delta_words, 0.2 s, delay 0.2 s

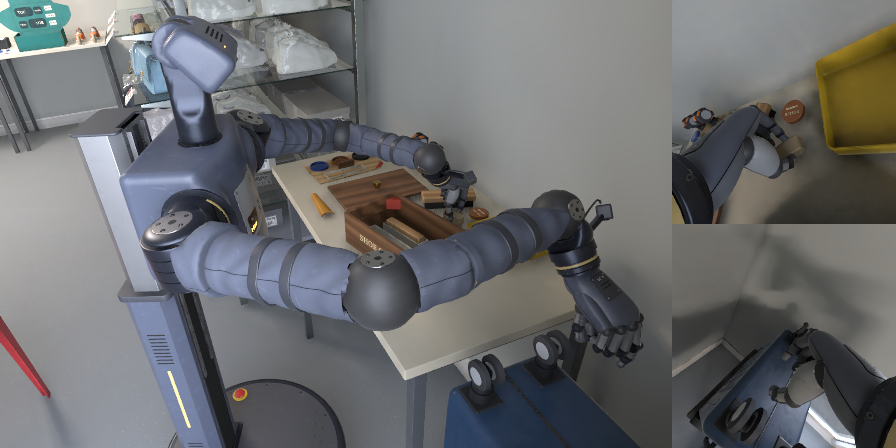R 369 580 524, 0 100 0, 56 0 -83, 30, tips 15 16 124, 15 78 126, 6 44 74, -10 40 66, -22 39 60. L 275 689 1110, 0 100 1, -71 1 -70, 11, tips 15 -28 124, 15 -63 125, 7 -44 70, -10 -41 62, -21 -40 56. Base. Camera 727, -3 53 84, 100 6 0

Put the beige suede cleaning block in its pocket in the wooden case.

R right 0 open 1t500500500m500500500r500500500l500500500 L left 5 up 44 near 8 cw 13 tipright 1 close 11t501485496i502514496m500500496r500500497l500500498 B500500500
